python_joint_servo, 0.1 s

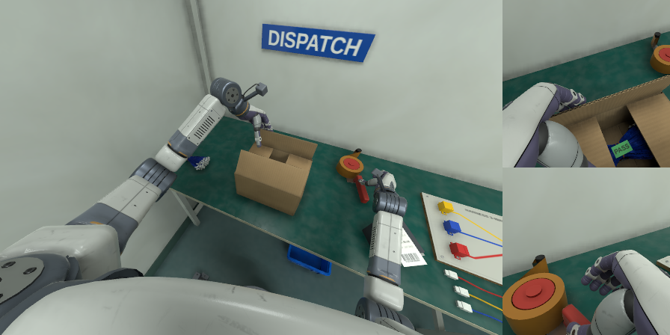R joints 9 10 14 92 -4 -39 60, 643 -401 82, 68 22 -70, 50 -83 23, 52, tips 14 14 124, 21 80 125, 4 80 125, -12 81 122, -27 83 109. L joints 55 21 -36 86 57 -85 37, 624 56 252, -27 -41 -87, -95 24 18, 96, tips 15 12 123, 21 -106 124, 4 -106 126, -13 -107 121, -27 -105 102. Torso joints 757. Base. Camera 125 14 664, 63 12 -77, 19 -98 0
right.servo_j([0.163, 0.173, 0.238, 1.602, -0.063, -0.675, 1.049])
right.gripper.move(0.052)
right.move_thumb(0.014, 0.014, 0.124)
right.move_index(0.021, 0.080, 0.125)
right.move_middle(0.004, 0.080, 0.125)
right.move_ring(-0.012, 0.081, 0.122)
right.move_little(-0.027, 0.083, 0.109)
left.servo_j([0.957, 0.359, -0.627, 1.496, 0.997, -1.480, 0.642])
left.gripper.move(0.096)
left.move_thumb(0.015, 0.012, 0.123)
left.move_index(0.021, -0.106, 0.124)
left.move_middle(0.004, -0.106, 0.126)
left.move_ring(-0.013, -0.107, 0.121)
left.move_little(-0.027, -0.105, 0.102)
torso.move(0.757)
base.move(0.000, 0.000, 0.000)

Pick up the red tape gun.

right.servo_j([0.168, 0.168, 0.234, 1.601, -0.094, -0.686, 1.077])
right.move_thumb(0.015, 0.013, 0.124)
left.servo_j([0.833, 0.435, -0.606, 1.676, 0.969, -1.411, 0.674])
left.move_index(0.022, -0.106, 0.124)
left.move_middle(0.004, -0.106, 0.125)
left.move_ring(-0.014, -0.107, 0.121)
left.move_little(-0.030, -0.103, 0.104)
